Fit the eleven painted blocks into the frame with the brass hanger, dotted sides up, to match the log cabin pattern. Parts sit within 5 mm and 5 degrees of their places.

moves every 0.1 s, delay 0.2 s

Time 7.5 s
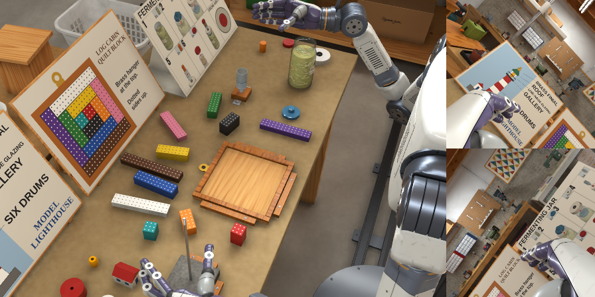C547 R529677531414498449449505586096t515488623i521606624m504606625r487607622l472604602e634742520 L480694365470506595595503530096t515512623i521394624m504394625r487393622l472396602e578748343

hold
B500504500
B500513500
B500527500
B500540500
B501550500
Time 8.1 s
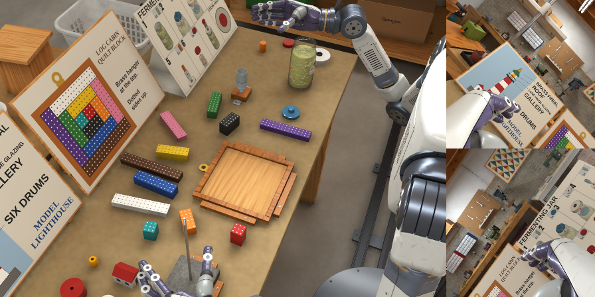C547 R528677529414498449449505586096t515488623i521606624m504606625r487607622l472604602e633742518 L479694363470506595595503530096t515512623i521394624m504394625r487393622l472396602e577748341

B501557500
B500561500
B500562500
B501559500
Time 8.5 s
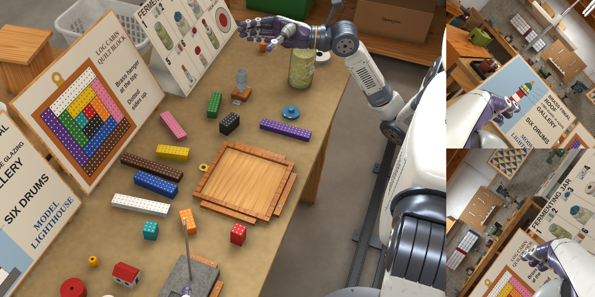C547 R519677507414498449449505586096t515488623i521606624m504606625r487607622l472604602e625742499 L469694342470506595595503530096t515512623i521394624m504394625r487393622l472396602e569748322

B501555501
B500547501
B500536500
B501524500
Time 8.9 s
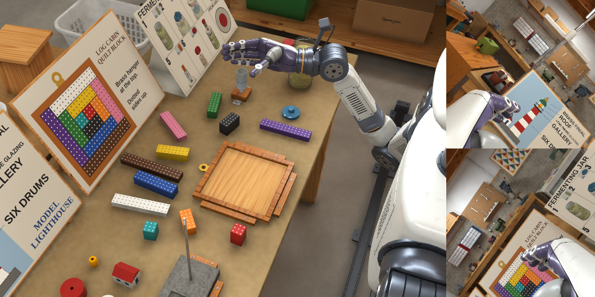C547 R508677483414498449449505586096t515488623i521606624m504606625r487607622l472604602e614742475 L459694318470506595595503530096t515512623i521394624m504394625r487393622l472396602e559747298

B500511500
hold
hold
hold
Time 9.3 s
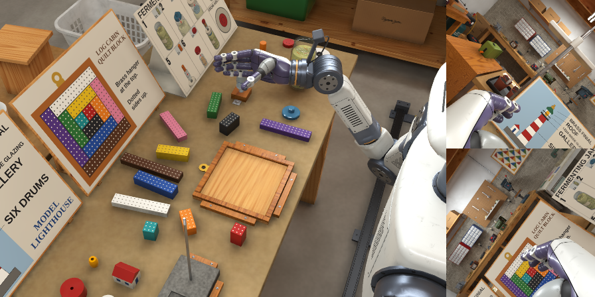C547 R505677475414498449449505586096t515488623i521606624m504606625r487607622l472604602e610742464 L456695309470506595595502530096t515512623i521394624m504394625r487393622l472396602e554747287

hold
hold
hold
hold
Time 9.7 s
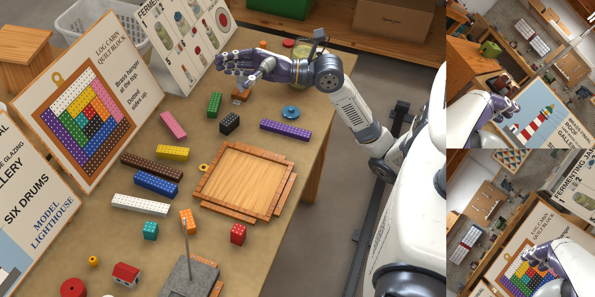C547 R505677476414498449449505586096t515488623i521606624m504606625r487607622l472604602e610742465 L456694310470506595595503530096t515512623i521394624m504394625r487393622l472396602e555748288

hold
hold
hold
Ri499500500m500496500
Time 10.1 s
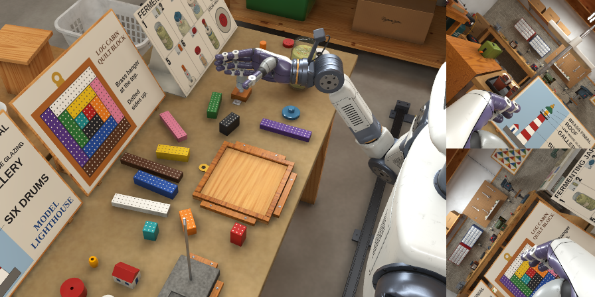C547 R505677476414498449449505586096t515488623i521606624m504606625r487607622l472604602e610742465 L456694310470506595595503530096t515512623i521394624m504394625r487393622l472396602e555748288

Ri497500500m500476497r500484501l500495502
Ri496500500m501449480r500456492l502471507
Ri495500500m502444456r502437465l506442492
Rm502464456r503451448l507441464
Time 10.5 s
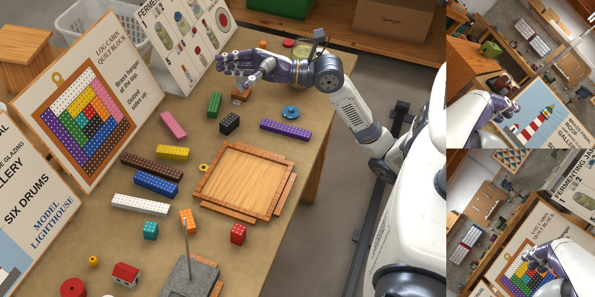C547 R505677476414498449449505586096t515488623i519606624m504592624r487598623l472601604e610742465 L456694310470506595595503530096t515512623i521394624m504394625r487393622l472396602e555748288

Rm501487472r502477456l505465455
Rm501497491r501496479l501492465
Rm500499495l500500488
Rr500500498l501500495
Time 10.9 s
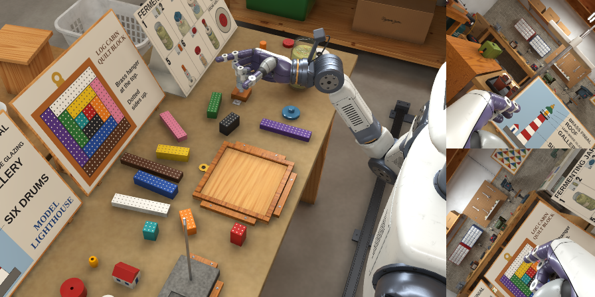C547 R505677476414498449449505586072t515488623i515605624m506544579r490540572l479538569e610742465 L456694310470506595595503530096t515512623i521394624m504394625r487393622l472396602e555748288

Rt500505502i500490502r500501496l501500497
R497503500500500498500t500512502i500483502
R493506500500501495500t500511501i500484501
R487512499501502490500t500512500i500489500
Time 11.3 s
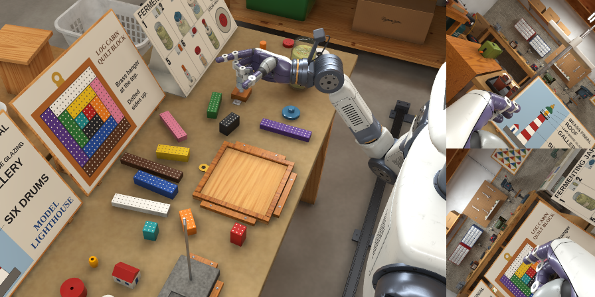C547 R505677476414498449449505586067t515490624i515600625m506544575r490540567l479539560e610742465 L456694310470506595595503530096t515512623i521394624m504394625r487393622l472396602e555748288

R481517498501503485500t500509500i500489500
R473524498501505480500t500511500i500488500
R466529498502507475500t500512500i500489500
R460535497502510471500t500510500i500495500
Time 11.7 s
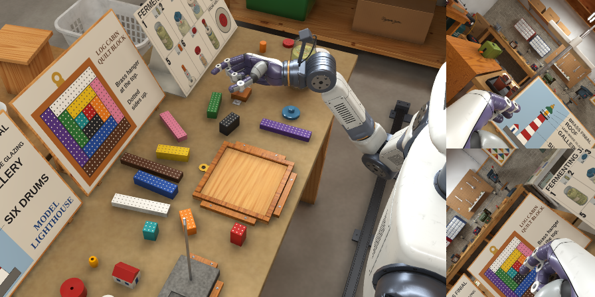C547 R499683475413513452453512587044t515505625i515583626m506544575r490540566l479539559e606740468 L456694310470506595595503530096t515512623i521394624m504394625r487393622l472396602e555748288

R455540496503514468500t500510500i500496500
R452543495504517468500t500502499i500494499
R450543495505519469500t501516497i502479495m500500497r500500498l500500498
R450544494506521470500t500502500i500497500m500500499r500500499l500500501
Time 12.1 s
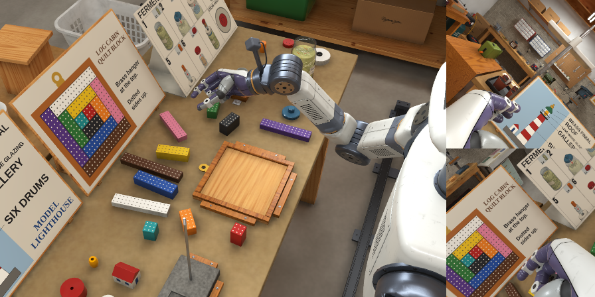C547 R480702475421553469479524595026t515518625i515573625m506543574r490540566l479539559e581731473 L456694310470506595595503530096t515512623i521394624m504394625r487393622l472396602e555748288

R451543494507522472500t501518497i502486497m500500498r500500498l500500499
R456540494508521476500t499496501i498511502m500500502r500500501l500500501
R461535494508519480500i499509501
R468529495507516485500
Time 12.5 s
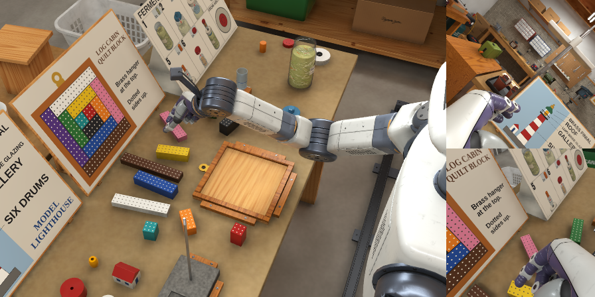C547 R464718474439579493512518598009t516528623i517561624m506543573r490540565l479539559e560724466 L456694310470506595595503530096t515512623i521394624m504394625r487393622l472396602e555748288

R474524496507513489500
R482517498505509493500
R489511498503506496500
R495506499501503498500
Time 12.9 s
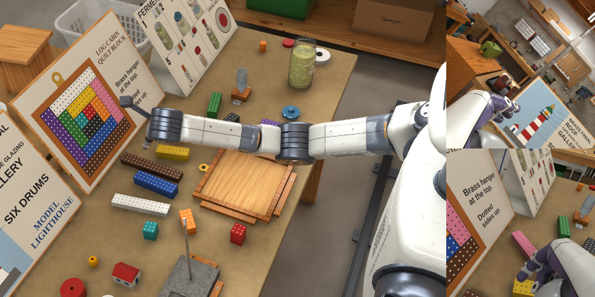C547 R452730473457589513535503594022t515521624i515573625m506543574r490540566l479539559e543714454 L456694310470506595595503530096t515512623i521394624m504394625r487393622l472396602e555748288

hold
hold
hold
R501506498
R503514496500501500500
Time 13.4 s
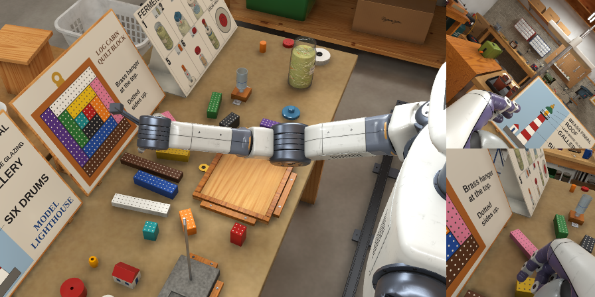C547 R450732472460590516539500592023t515521624i515573625m506543574r490540566l479539559e539711450 L456694310470506595595503530096t515512623i521394624m504394625r487393622l472396602e555748288

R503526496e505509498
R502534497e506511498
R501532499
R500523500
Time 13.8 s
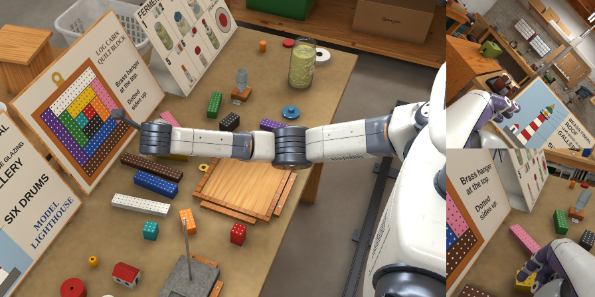C547 R451737471460590517539500592023t515521624i515573625m506543574r490540566l479539559e540713449 L456694310470506595595503530096t515512623i521394624m504394625r487393622l472396602e555747288

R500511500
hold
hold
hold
